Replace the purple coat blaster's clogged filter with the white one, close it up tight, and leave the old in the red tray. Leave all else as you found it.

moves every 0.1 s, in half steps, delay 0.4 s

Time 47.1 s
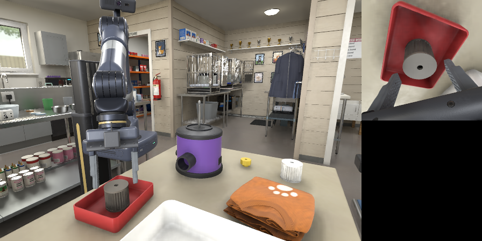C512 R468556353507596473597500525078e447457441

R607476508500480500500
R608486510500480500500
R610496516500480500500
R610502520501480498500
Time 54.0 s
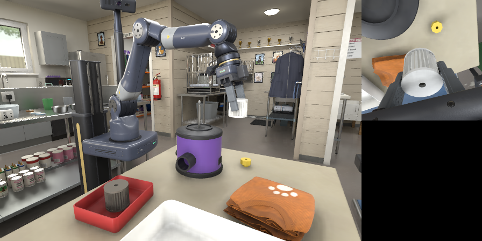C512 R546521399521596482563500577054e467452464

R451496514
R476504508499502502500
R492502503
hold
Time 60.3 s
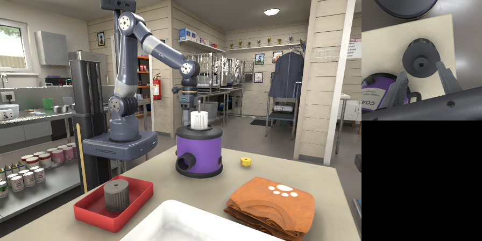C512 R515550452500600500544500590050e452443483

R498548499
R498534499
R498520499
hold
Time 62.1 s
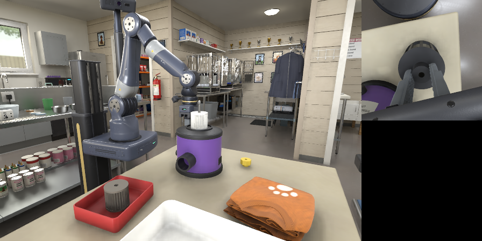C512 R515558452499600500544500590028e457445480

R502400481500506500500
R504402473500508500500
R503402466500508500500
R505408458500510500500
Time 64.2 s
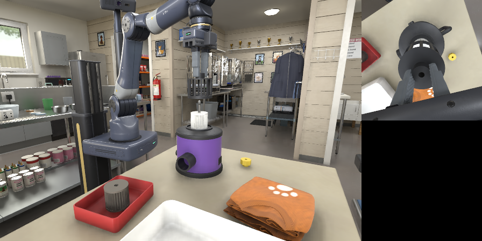C512 R521500407500600500569500572028e461449465

R497562501
R497548501500502500500
R499530502
R499518502
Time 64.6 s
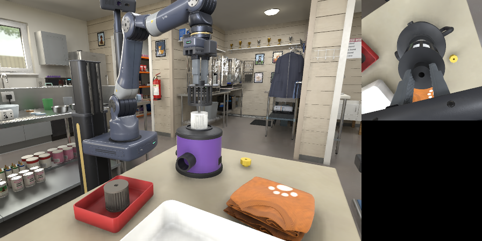C512 R521509407500600500569500572028e460449466

R497514501
R498508499
hold
hold
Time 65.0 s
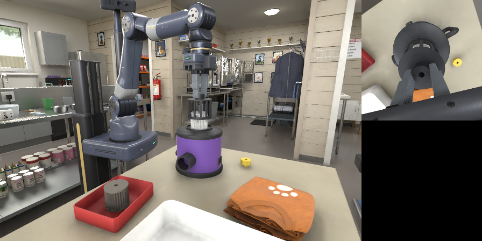C512 R521517407500600500570500572028e461449466

hold
R499504502
R499512502
R499516502
R498514499
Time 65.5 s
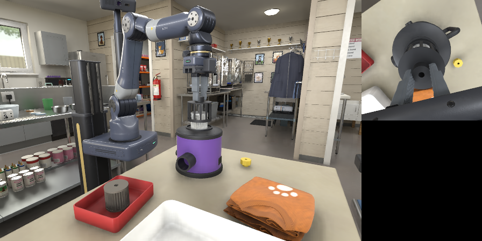C512 R521518407500600500570500572028e461449465

R498510499
hold
hold
R498508499
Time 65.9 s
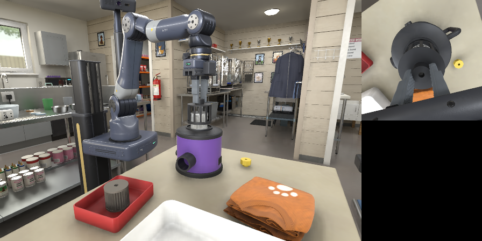C512 R521520407500600500570500572028e461449465

R498504499
hold
R499504497
hold
R497504496
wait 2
R498502499
R499506502
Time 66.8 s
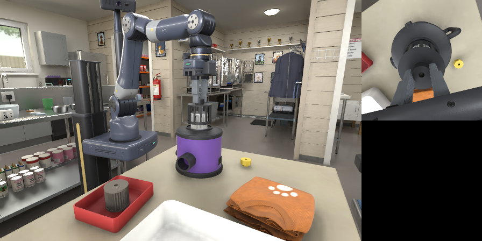C512 R521521407500600500570500572028e461450465

hold
hold
hold
R499506502
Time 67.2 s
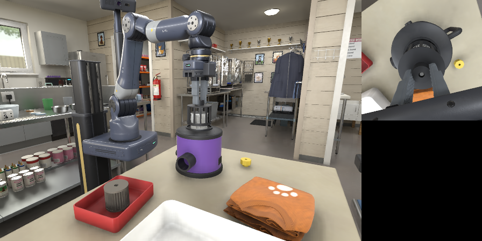C512 R521521407500600500570500572028e461449465

R499514502
R500516500
R498514499
hold
hold
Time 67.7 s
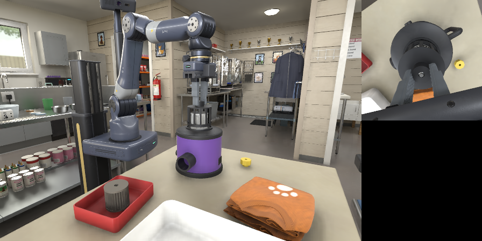C512 R521523407500600500570500572028e461450465

hold
R499500502500500500519
hold
hold
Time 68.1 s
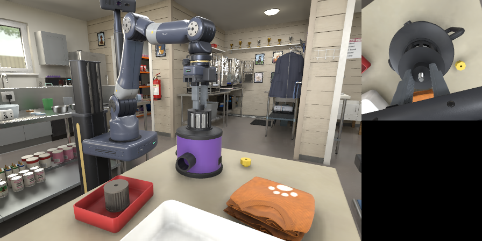C512 R521525407500600500570500572028e461450465

R498498499
hold
hold
hold
R499468502
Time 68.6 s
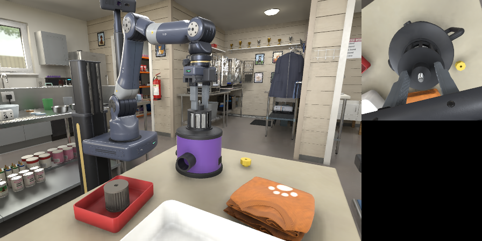C512 R521525407500600500570500572047e461450465

R502438501500498500505
R517432502500496500500
R535450501500494500500
R562490501500492500500
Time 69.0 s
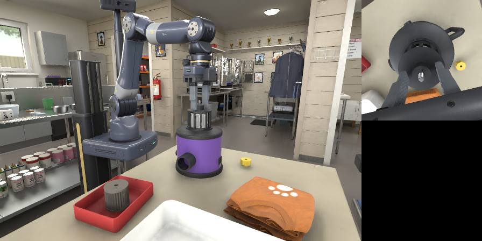C512 R521523407500600500570500572047e461450465

R583528503500488500500
R591560504500486500500
R582574504500488500500
R573584505501490498500
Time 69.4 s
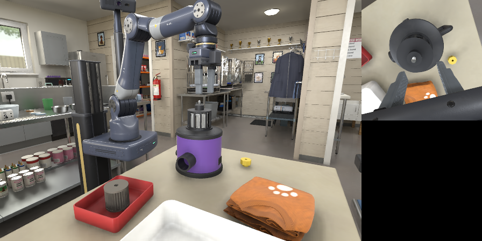C512 R529512407500600500567500575052e466452463

R565588503499492497500
R556592503499494497500
R550596502500496500500
R541602502500496500500
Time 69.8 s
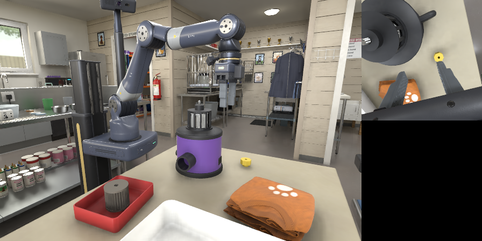C512 R548528408499600500559500580052e480461458

R530604501499496497500
R517586502
R508564502
R502532501
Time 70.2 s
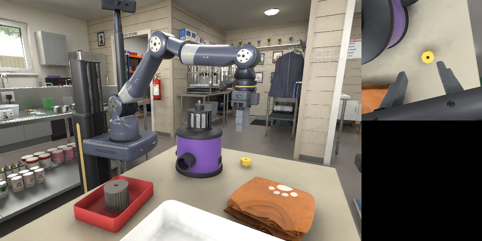C512 R559550409499600500556500583052e491472454

R497510501500500500500
hold
R498498499
R498502499
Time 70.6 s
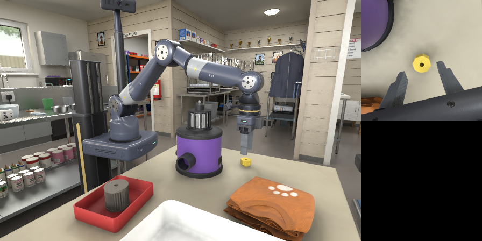C512 R562565409500600500555500583052e495477452

R500522500
R499542502
R499546502
R497534501
R498516499
